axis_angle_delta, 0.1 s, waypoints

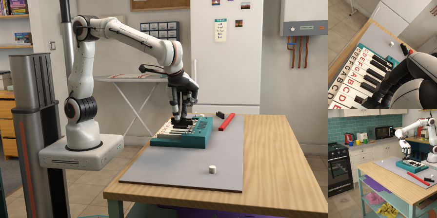R 518 -43 120, 2 -1 -100, 13 99 -1, 7, tips 21 52 177, 34 79 178, 8 81 178, -14 61 80, -31 59 72. Base. Camera 766 -1240 434, -24 94 -22, 97 24 -3

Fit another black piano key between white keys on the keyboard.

position: -0.6 1.6 -1.8; rotation: 0.10 0.14 0.98 7.2; gripper: 0.0; thumb: 0.1 1.0 -0.3; index: -0.1 -0.6 -0.2; middle: 0.0 -0.4 -0.2; ring: 0.0 0.0 0.0; little: 0.1 -0.1 0.1
base: 0.1 0.0 0.0
